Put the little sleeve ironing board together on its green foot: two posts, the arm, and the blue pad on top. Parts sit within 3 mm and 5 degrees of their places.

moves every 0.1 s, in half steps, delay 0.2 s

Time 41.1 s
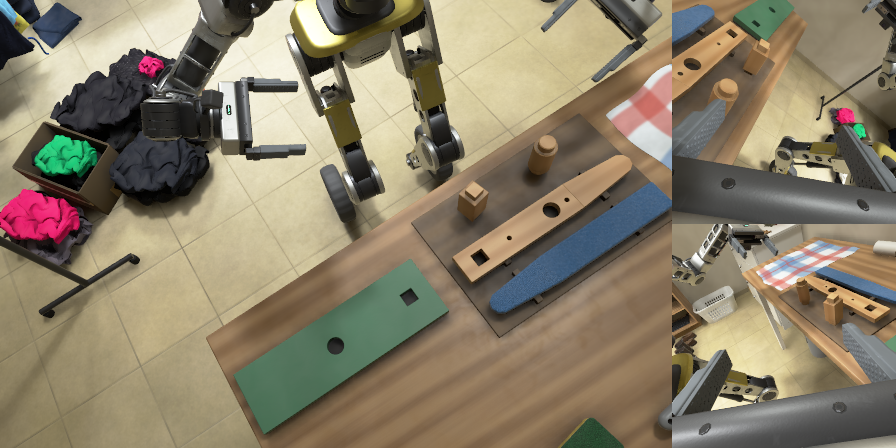C566 R462686380593533513512506401110e388717420 L574697406425546453436465568110e605704495

hold
B502500506
B508500520
B515501539
R503500497 L503502499 B521501553
B523501559
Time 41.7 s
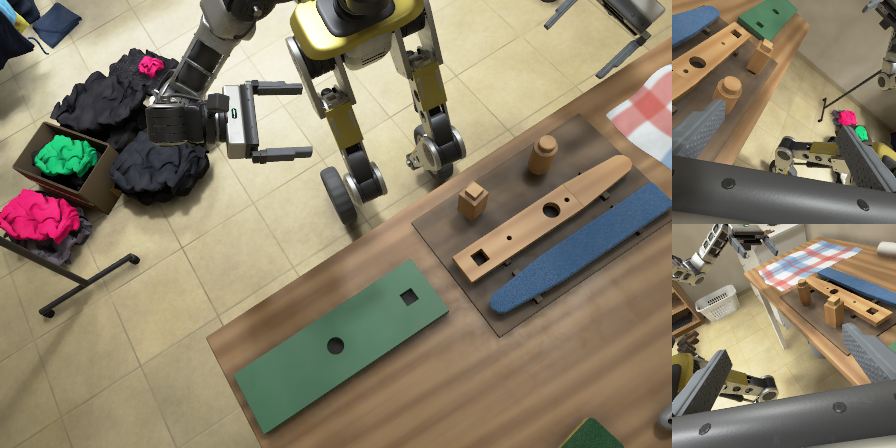C566 R468685376593533518517506402110e392717411 L578697408428546448432465564110e604704499

B521501555
B516501543
R499500502 B510500525
hold
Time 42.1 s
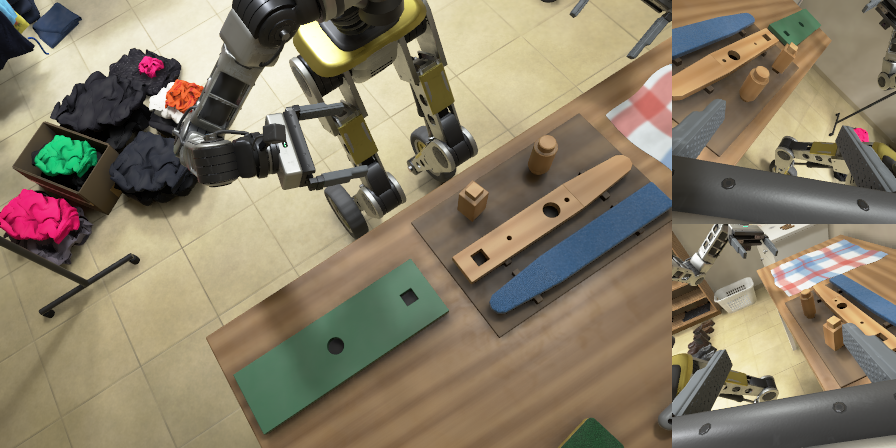C566 R486685366589533531531506405110e404717393 L590697414436546438423465554110e602704507

R496500500
R497500501 L498498499
hold
hold
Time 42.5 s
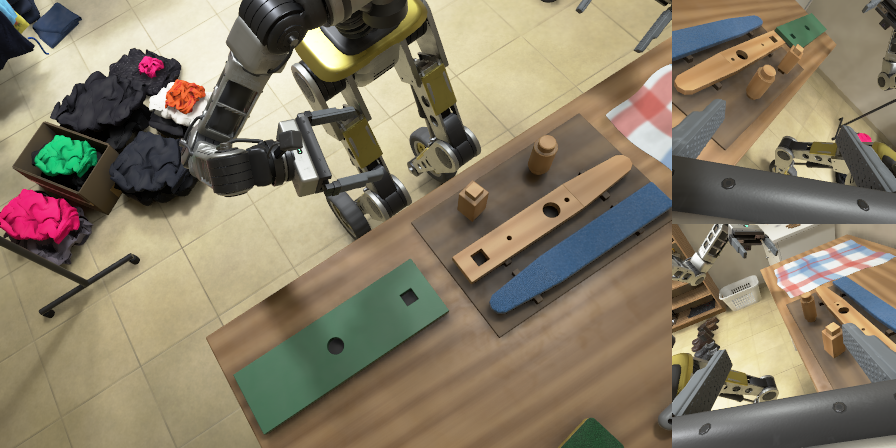C566 R489685365588533534534506406110e408717387 L592697416438546437422465552110e601704510

hold
R517512496498494506497
R538524492493488510492
R562538487489482517500
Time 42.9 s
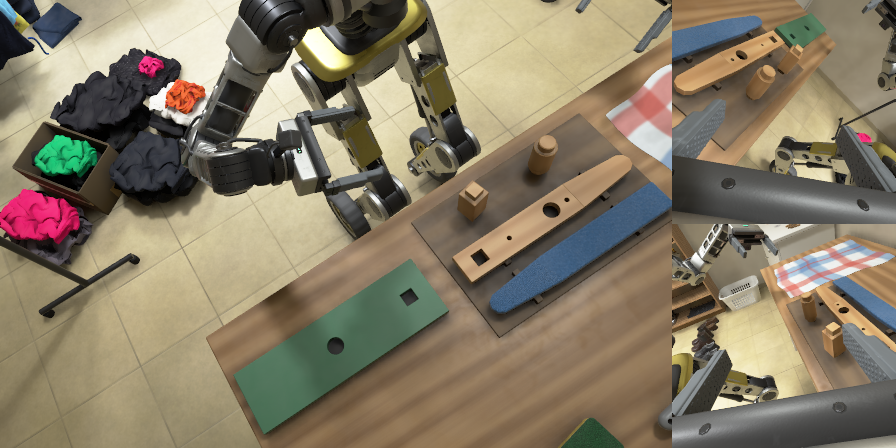C566 R490686365587535535535506407107e408717386 L592697416438546437422465552110e602704510

R577548482485478520494
R582554480484476523500e546460411
R583554479482476523494e574478416
R585554477480474522500
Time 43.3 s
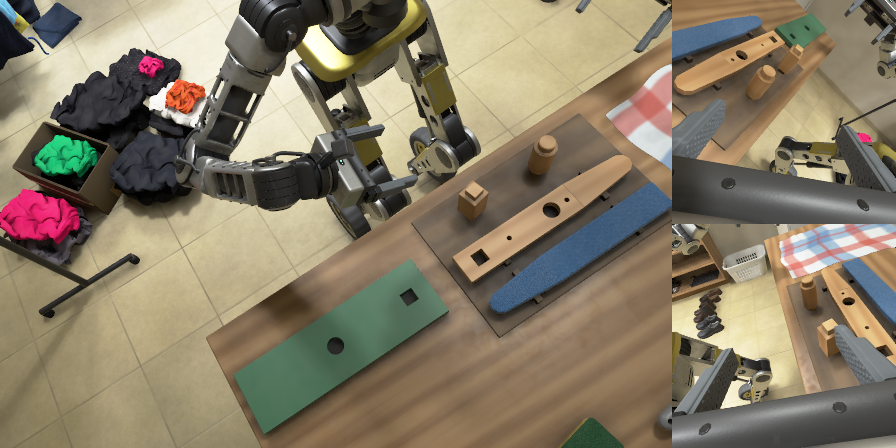C566 R505696362575550544549504413096e413708370 L592697416438546437422465552110e602704510

R585556477481472520495
R581558478481474520500
R573558481482478516500
R549554488487486510500
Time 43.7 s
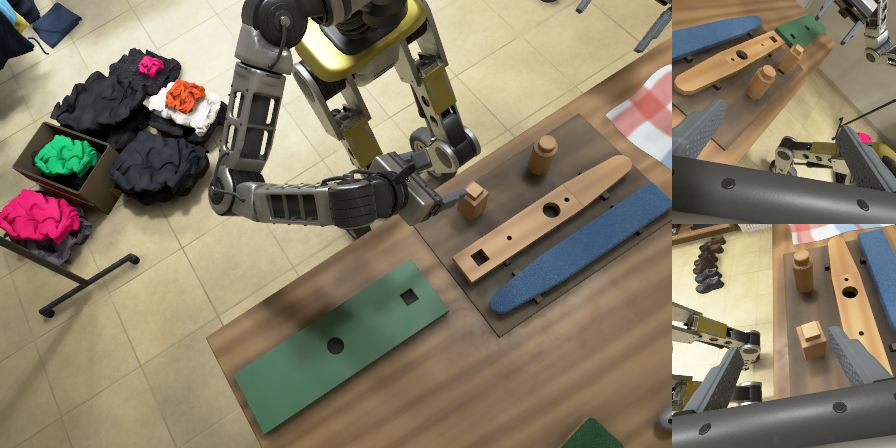C566 R522708357557566549564501424085e434707356 L592697416438546437422465552110e602704510

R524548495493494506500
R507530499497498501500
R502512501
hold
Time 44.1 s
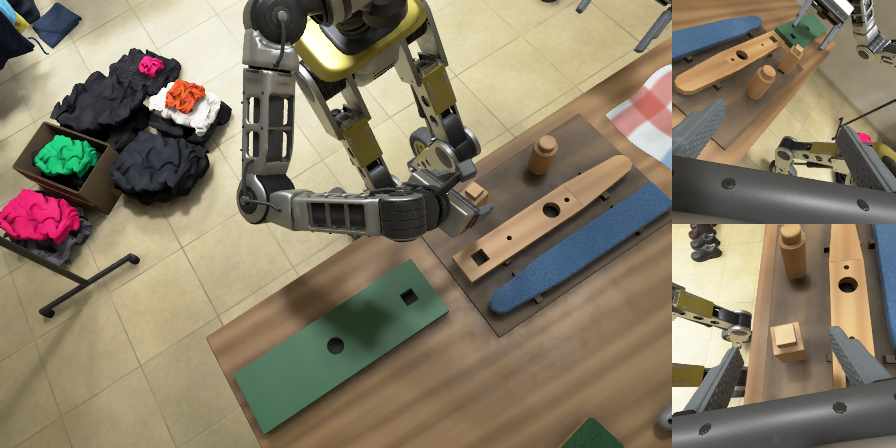C566 R529717355550572549570501428085e442708355 L592697416438546437422465552110e602704510

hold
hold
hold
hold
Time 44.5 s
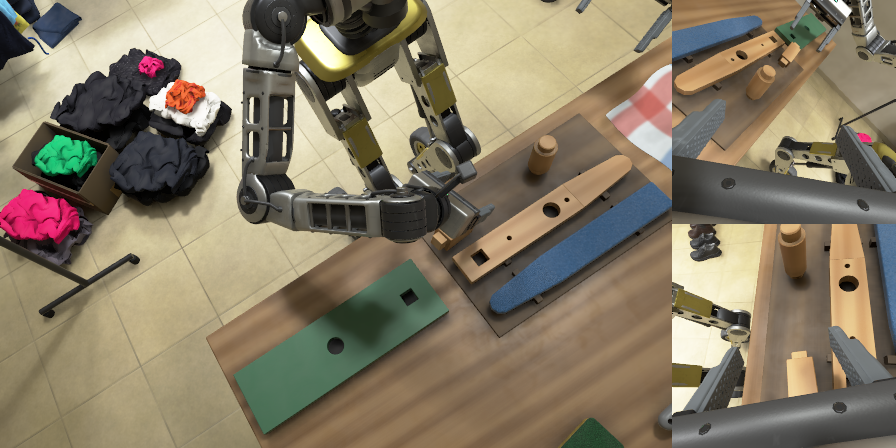C566 R529718355550572549570500428085e442708355 L592697416438546437422465552110e602704510

R499502497496502505500
R498504495489504511495
R498504495482504516500
R498506495480504522496
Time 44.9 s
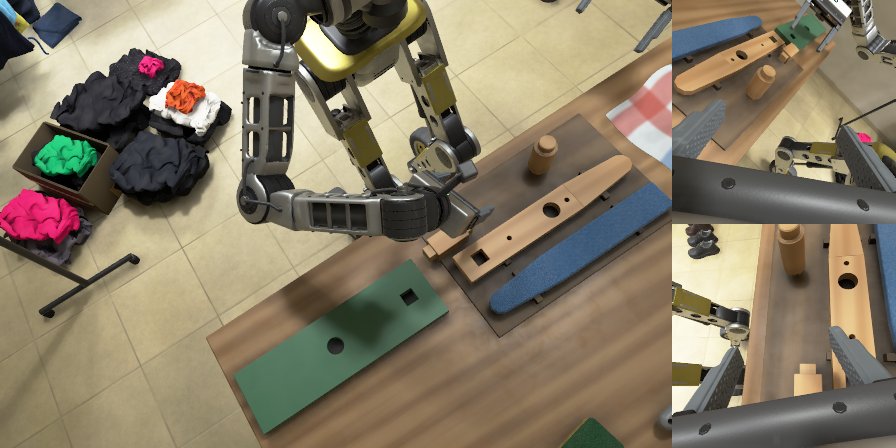C566 R529718354548575545569500427080e442707355 L592697416438546437422465552110e602704510

R497506492478506526500
R498508490477506525497
R497508492476506527500
R497506492476506527496e524464480
